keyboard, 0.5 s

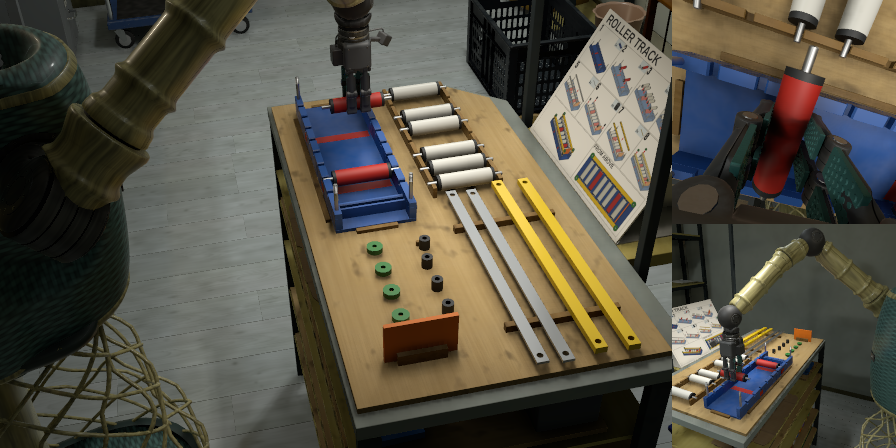R -1 892 1644, 0 100 0, 20 0 -98, 31. Base. Camera 989, -3 60 80, 100 5 0

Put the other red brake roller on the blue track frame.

> a31 f9 s19 x31
